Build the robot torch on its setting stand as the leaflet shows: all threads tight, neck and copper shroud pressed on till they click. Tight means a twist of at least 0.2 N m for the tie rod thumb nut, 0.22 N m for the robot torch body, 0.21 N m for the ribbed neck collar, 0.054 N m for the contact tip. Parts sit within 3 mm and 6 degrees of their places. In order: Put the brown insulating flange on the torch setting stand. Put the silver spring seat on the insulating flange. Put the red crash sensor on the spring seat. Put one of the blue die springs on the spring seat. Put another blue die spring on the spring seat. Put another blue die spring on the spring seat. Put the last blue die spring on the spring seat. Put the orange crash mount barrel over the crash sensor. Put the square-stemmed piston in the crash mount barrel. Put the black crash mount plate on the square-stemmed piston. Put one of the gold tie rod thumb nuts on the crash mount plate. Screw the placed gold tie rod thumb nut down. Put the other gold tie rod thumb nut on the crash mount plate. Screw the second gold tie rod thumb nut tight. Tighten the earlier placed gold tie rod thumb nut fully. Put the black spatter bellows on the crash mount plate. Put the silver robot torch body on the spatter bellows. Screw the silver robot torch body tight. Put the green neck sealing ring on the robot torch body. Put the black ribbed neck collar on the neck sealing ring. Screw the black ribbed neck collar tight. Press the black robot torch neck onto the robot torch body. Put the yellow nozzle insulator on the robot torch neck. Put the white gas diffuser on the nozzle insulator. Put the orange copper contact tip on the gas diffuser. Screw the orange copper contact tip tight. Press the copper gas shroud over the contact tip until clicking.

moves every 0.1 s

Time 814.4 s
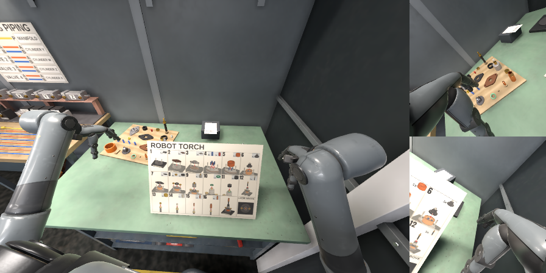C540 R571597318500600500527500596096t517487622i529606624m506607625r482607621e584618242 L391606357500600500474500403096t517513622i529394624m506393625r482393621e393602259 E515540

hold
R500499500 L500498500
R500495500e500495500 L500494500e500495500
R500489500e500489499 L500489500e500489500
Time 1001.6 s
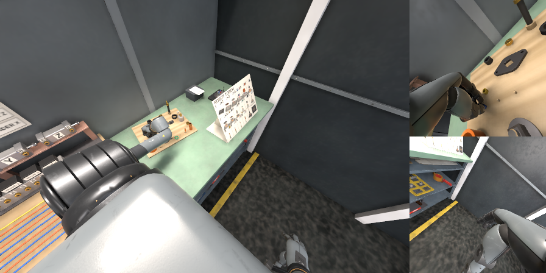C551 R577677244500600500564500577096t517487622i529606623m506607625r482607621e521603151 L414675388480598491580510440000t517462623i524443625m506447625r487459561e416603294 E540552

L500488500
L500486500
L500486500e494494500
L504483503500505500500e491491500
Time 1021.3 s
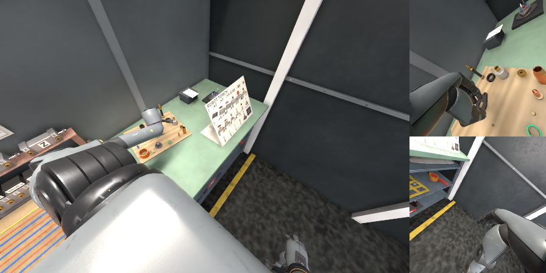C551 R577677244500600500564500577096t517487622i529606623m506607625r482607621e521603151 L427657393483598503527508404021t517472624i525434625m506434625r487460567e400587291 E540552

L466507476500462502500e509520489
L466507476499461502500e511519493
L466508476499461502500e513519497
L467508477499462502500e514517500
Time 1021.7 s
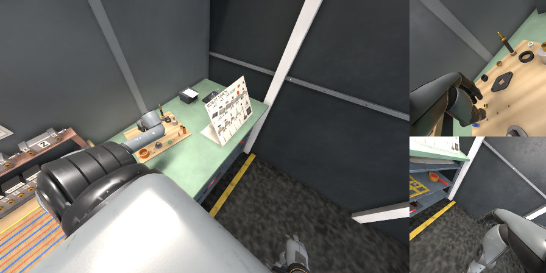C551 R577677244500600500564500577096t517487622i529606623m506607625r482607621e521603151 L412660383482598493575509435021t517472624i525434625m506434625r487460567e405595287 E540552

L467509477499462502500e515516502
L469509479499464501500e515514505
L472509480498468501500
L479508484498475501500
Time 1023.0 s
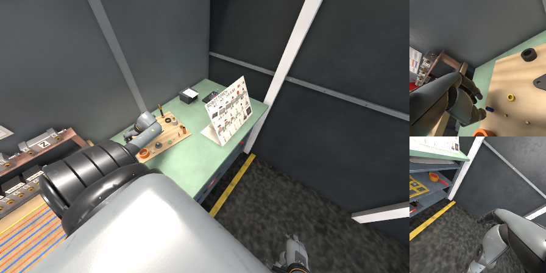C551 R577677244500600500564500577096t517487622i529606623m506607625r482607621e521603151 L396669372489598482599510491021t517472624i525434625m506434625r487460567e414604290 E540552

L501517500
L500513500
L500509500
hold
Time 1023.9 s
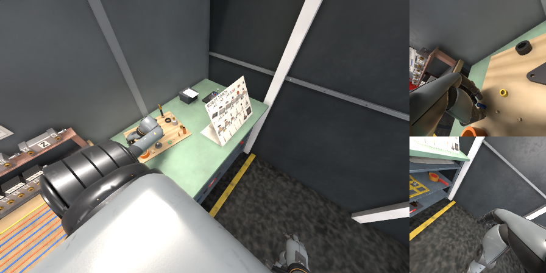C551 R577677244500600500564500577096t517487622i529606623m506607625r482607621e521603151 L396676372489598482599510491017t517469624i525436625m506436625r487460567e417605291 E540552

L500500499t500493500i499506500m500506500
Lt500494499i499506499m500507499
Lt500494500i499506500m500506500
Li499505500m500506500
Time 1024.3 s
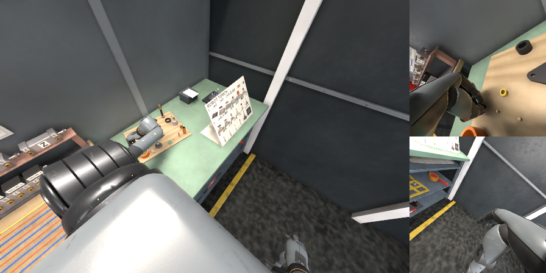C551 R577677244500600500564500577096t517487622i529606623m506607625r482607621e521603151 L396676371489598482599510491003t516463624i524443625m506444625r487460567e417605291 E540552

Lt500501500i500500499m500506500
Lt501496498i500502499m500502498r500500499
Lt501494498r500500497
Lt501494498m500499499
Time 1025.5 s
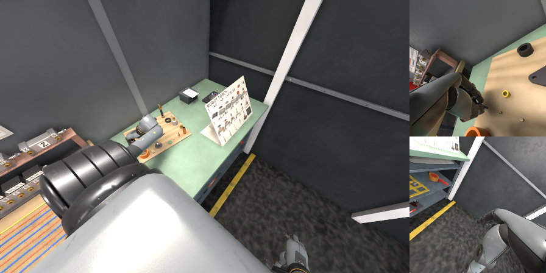C551 R577677244500600500564500577096t517487622i529606623m506607625r482607621e521603151 L396673371489598482599510491001t517462623i524444625m506445624r487459562e416605290 E540552

L500486500e493495499
L500487500
L500492500
hold
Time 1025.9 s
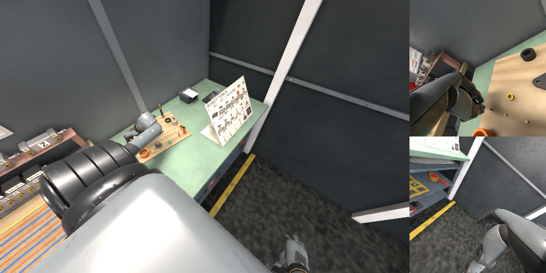C551 R577677244500600500564500577096t517487622i529606623m506607625r482607621e521603151 L396668371489598482599510491001t517462623i524444625m506445624r487459562e414603290 E540552

hold
hold
Le507506499
Le519517495
Le528523494
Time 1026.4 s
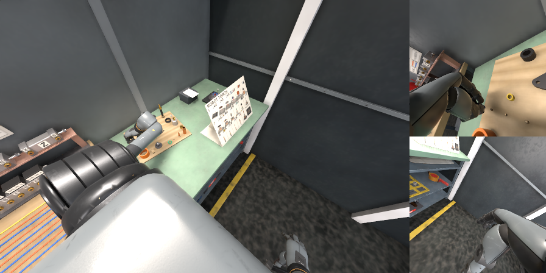C551 R577677244500600500564500577096t517487622i529606623m506607625r482607621e521603151 L396668371489598482599509491001t517462623i524444625m506445624r487459562e418607289 E540552

Li500503499r500500499e532523496
Lt500496499e534520498
Le535518500
L500501500500500501500e536515502
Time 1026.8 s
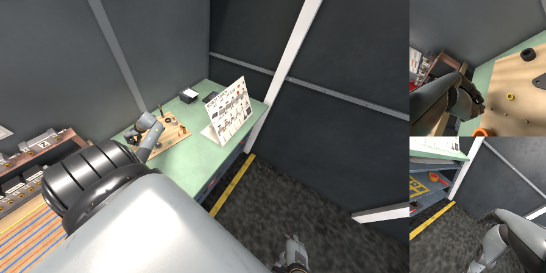C551 R577677244500600500564500577096t517487622i529606623m506607625r482607621e521603151 L396668371489598482599509491001t516462623i524444625m506445624r487459561e432616288 E540552

Le537512504
Le534509505
L501500499
Le508502501
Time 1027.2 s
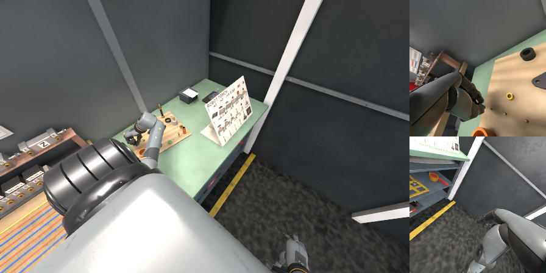C551 R577677244500600500564500577096t517487622i529606623m506607625r482607621e521603151 L396668371489598482599510491001t516462623i524444625m506445624r487459561e444619289 E540552

hold
hold
hold
L504491502500510500500
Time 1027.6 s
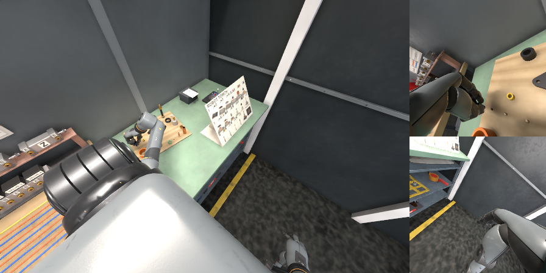C551 R577677244500600500564500577096t517487622i529606623m506607625r482607621e521603151 L396668371488598482599510491001t516462623i524444625m506445624r487459561e446620289 E540552

L508483503500521500500
L511483503500529499500
L513486504500535499500
L513488505500538499500e480498465
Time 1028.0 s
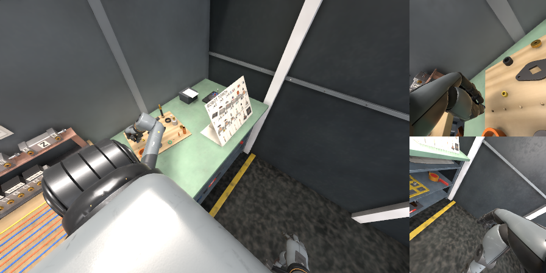C551 R577677244500600500564500577096t517487622i529606623m506607625r482607621e521603151 L400661373483598488587510452001t516462623i524444625m506445624r487459561e442621278 E540552

L513490505500538499500e476494467
L513491505500538498500e474491471
L513492505500538498500e471488476
L513493505500538499500e466484480
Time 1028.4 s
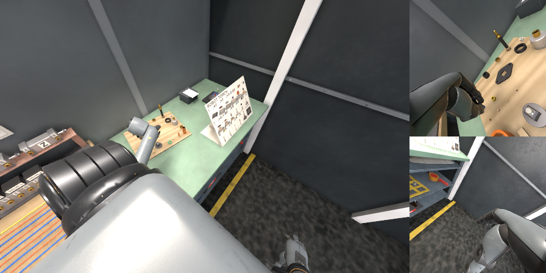C551 R577677244500600500564500577096t517487622i529606623m506607625r482607621e521603151 L406657376480598498547508412001t516462623i524444625m506445624r487459561e430617265 E540552

L512493505499538499500
L512493505499536498500
L511494505500535498500
L511495504499534499500
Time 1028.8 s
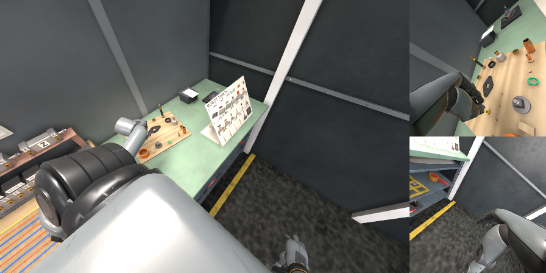C551 R577677244500600500564500577096t517487622i529606623m506607625r482607621e521603151 L411655378482598508494507400001t516462623i524444625m506445624r487459561e414607261 E540552

L511495504499532499500
L509495505499529499500
L508495505499527499500
L508496504499527499500
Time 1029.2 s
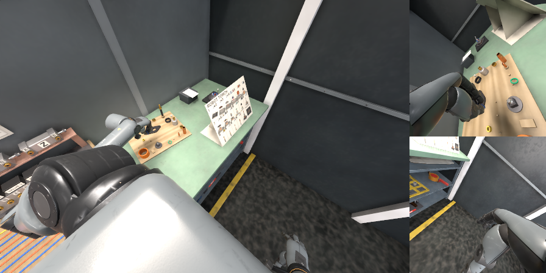C551 R577677244500600500564500577096t517487622i529606623m506607625r482607621e521603151 L416653380487598514450506413001t516462623i524444625m506445624r487459561e399592266 E540552

L507497504499526499500
L507496504499526499500
L508495505499526499500
L508495505499526500500
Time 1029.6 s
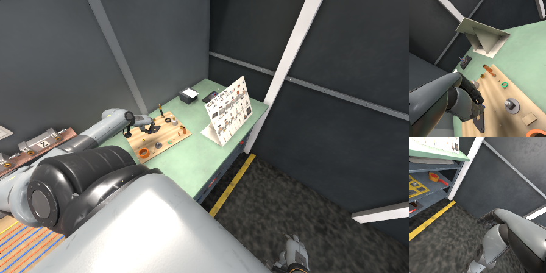C551 R577677244500600500564500577096t517487622i529606623m506607625r482607621e521603151 L420651381493598517421505440001t516462623i524444625m506445624r487459561e394582276 E540552

L509496505499527500500
L510496506499531500500
L511495506499535500500
L512495506499537500500
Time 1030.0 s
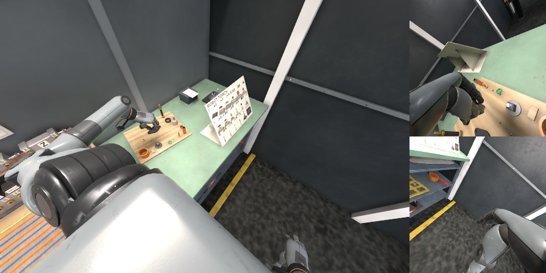C551 R577677244500600500564500577096t517487622i529606623m506607625r482607621e521603151 L425650384501598518402504482001t516462623i524444625m506445624r487459561e397582289 E540552

L512495507499537501500
L511495507499535501500
L510496506499531501500
L508497504499524501500
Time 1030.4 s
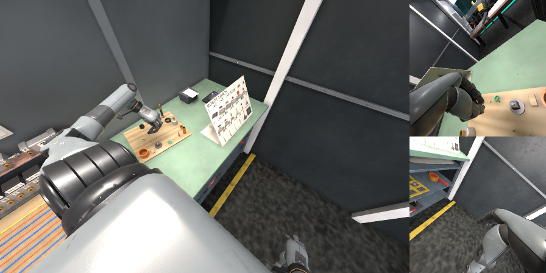C551 R577677244500600500564500577096t517487622i529606623m506607625r482607621e521603151 L430648386509598515406504534001t516462623i524444625m506444624r487459561e405581305 E540552

L505497502499516501500
L502498501500508501500
hold
hold
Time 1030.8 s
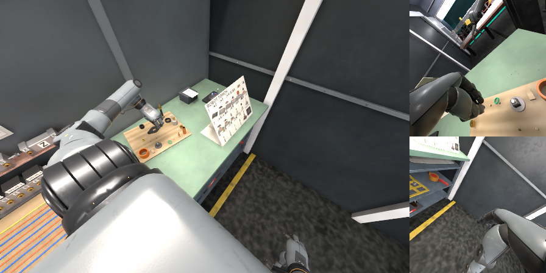C551 R577677244500600500564500577096t517487622i529606623m506607625r482607621e521603151 L431647387510599513412503548001t516462623i524445625m506444624r487459561e408581310 E540552

hold
hold
Lt502496499m500501500 B504500500
B510500500
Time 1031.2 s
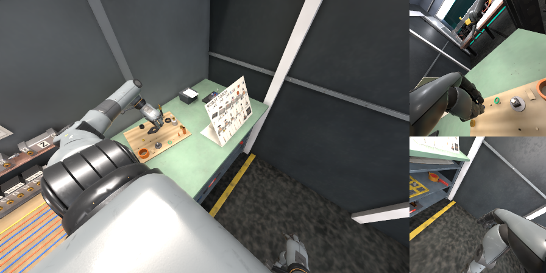C551 R577677244500600500564499577096t517487622i529606623m506607625r482607621e521603151 L431647387510599513412503548001t517462623i524445625m506444625r487459561e408581311 E540552

B518500500
B526500500
B533500500
L502501501 B539500500
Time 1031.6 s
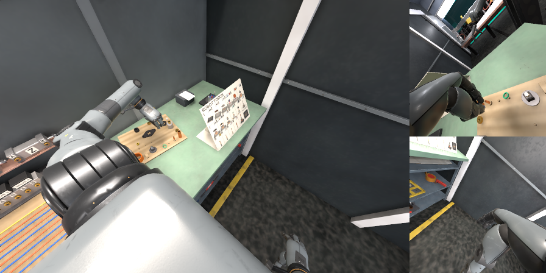C551 R577677244500600500564499577096t517487622i529606623m506607625r482607621e520603149 L431647387510599513412503548001t518462624i524445625m506444625r487459561e407581309 E540552

B545500501
Lt500496499i500503499m500502500 B550500501
B556500501
B560500501
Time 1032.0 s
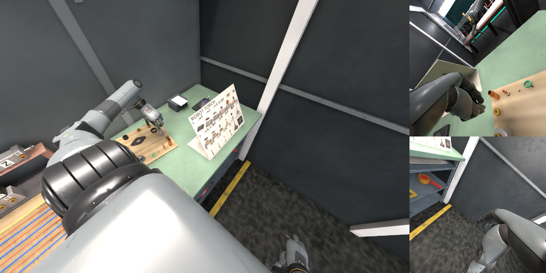C551 R577677244500600500564499577096t517487622i529606623m506607625r482607621e519603149 L431647387510599513412503548000t517461624i524445625m506444625r487459561e406581308 E540552

B564500501
B567500501
B569500501
B570500501
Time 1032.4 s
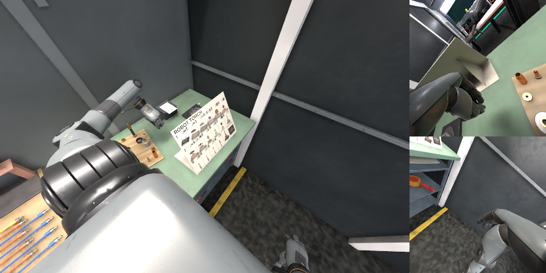C551 R577677244500600500564500577096t517487622i529606623m506607625r482607621e519603148 L431647387510599513412503548000t517461624i524445625m506444625r487459561e405581307 E540552

B571500501
B571500500
B570500500
L500500500t499496499m500502499 B568500501
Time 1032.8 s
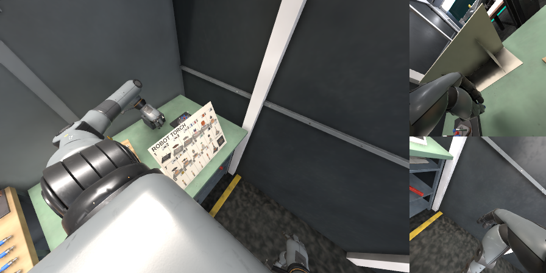C551 R577677244500600500564500577096t517487622i529606623m506607625r482607621e518603148 L431647387510599513412503548000t517461624i524445625m506444625r487459561e405581307 E540552

B565500501
B562500501
B557500501
B552500501
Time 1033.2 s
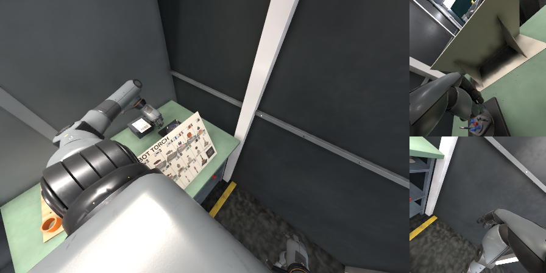C551 R577677244500600500564500577096t517487622i529606623m506607625r482607621e519603148 L431647386510599513412503548000t516462624i524445625m506444625r487459561e406581308 E540552

B547500500
B542500500
B535500500
B528500500
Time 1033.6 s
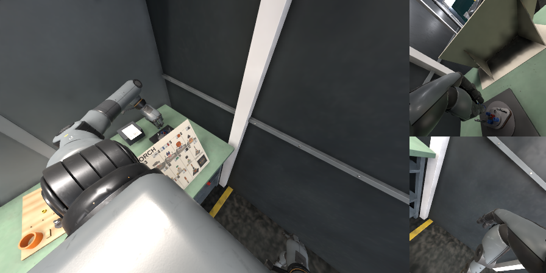C551 R577677244500600500564500577096t517487622i529606623m506607625r482607621e520603149 L431647386510599513412503548000t516462624i524445625m506444625r487459561e406581309 E540552

B521500500
B513500500
B506500500
hold
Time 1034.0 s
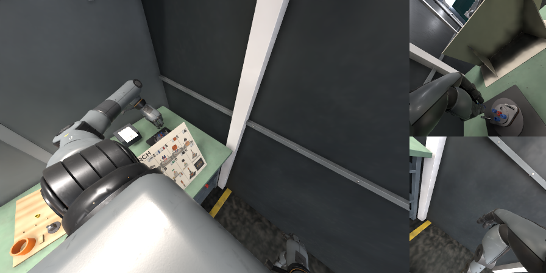C551 R577677244500600500564500577096t517487622i529606623m506607625r482607621e521603150 L431647386510599513412503548000t516462624i524445625m506444625r487459561e408581310 E540552

hold
hold
hold
hold
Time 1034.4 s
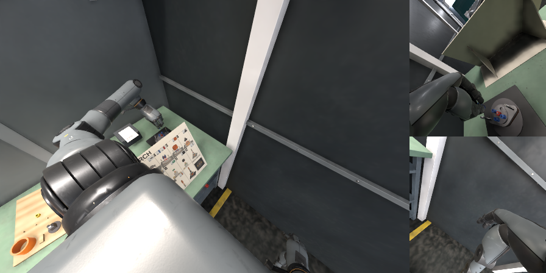C551 R577677244500600500564500577096t517487622i529606623m506607625r482607621e521603151 L431647387510599513412503548000t516462624i524445625m506444625r487459561e408581310 E540552

L499513495496500500500
L498525491492500500500
L499528492493500500500
L500522495495500500500t501495498m500503498
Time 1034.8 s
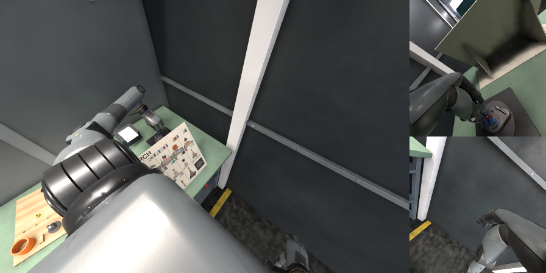C551 R577677244500600500564500577096t517487622i529606623m506607625r482607621e521603151 L431657383511599504412507547000t516462624i524445625m506445625r487459561e412584313 E540552

L500512497
L500504499
hold
hold
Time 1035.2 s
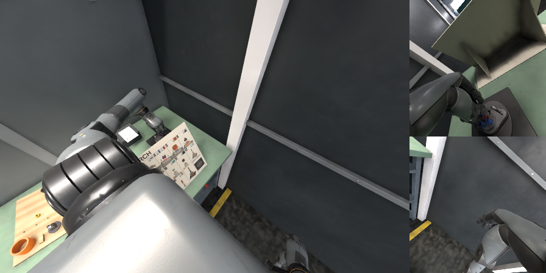C551 R577677244500600500564500577096t517487622i529606623m506607625r482607621e521603151 L431659383510599503412508547000t517461623i524445625m506445625r487459561e414585315 E540552

hold
hold
L500504501500500503500
L500509501501500506500
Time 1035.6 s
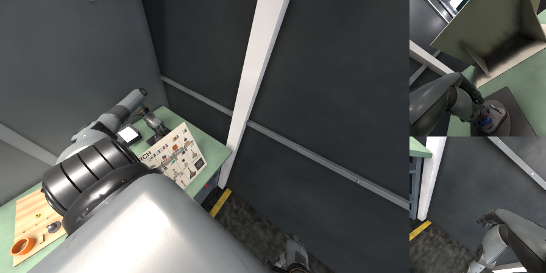C551 R577677244500600500564500577096t517487622i529606623m506607625r482607621e521603151 L430660383507600503412505547000t517461623i524445625m506445625r487459561e414585314 E540552

L501510501501500506500
L501509500501500506500
L500507500501499505500
L500505500501499504500
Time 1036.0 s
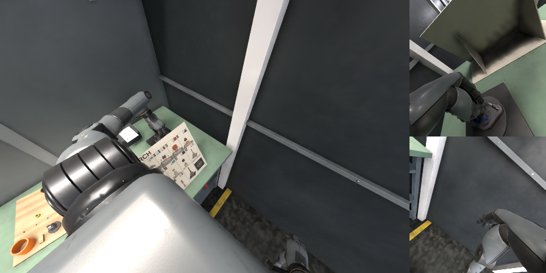C551 R577677244500600500564500577096t517487622i529606623m506607625r482607621e521603151 L430664383499600504411497546000t517461623i524445625m506445625r487459561e415586314 E540552

hold
hold
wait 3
L501501500
L501502500
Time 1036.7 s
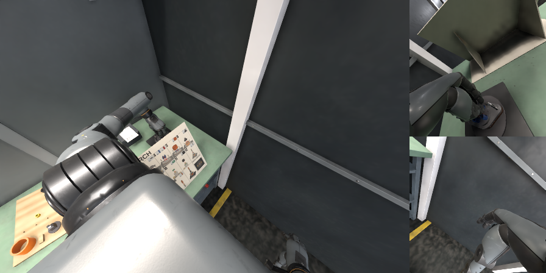C551 R577677244500600500564500577096t517487622i529606623m506607625r482607621e521603151 L431665384498600505412496546000t517461623i524445625m506445625r487459561e415586314 E540552

L502502500
L502502500
L502502500t500496499
hold
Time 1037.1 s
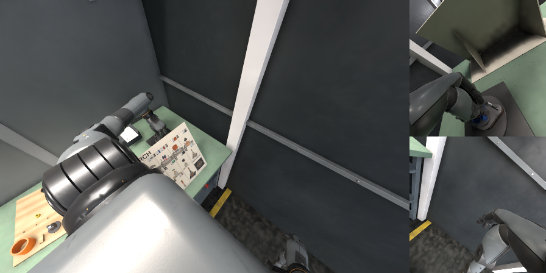C551 R577677244500600500564500577096t517487622i529606623m506607625r482607621e521603151 L431666384498600505412496546000t517462623i524445625m506445625r487459561e415587314 E540552

L501501500
L501501500500500499500
L500502500501500497500
L499501500501500495500
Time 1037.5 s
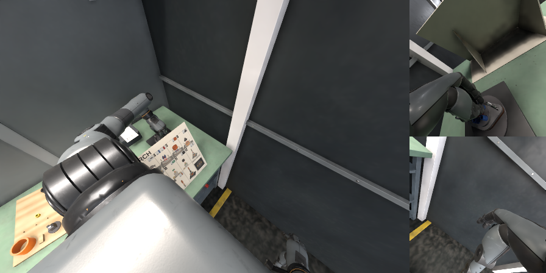C551 R577677244500600500564500577096t517487622i529606623m506607625r482607621e521603151 L431666384501600506411498546000t517462623i524445624m506445625r487459561e415587314 E540552

L498501499501501494500
L497501499501501494500
L498501500501500495500
L498500500500500496500
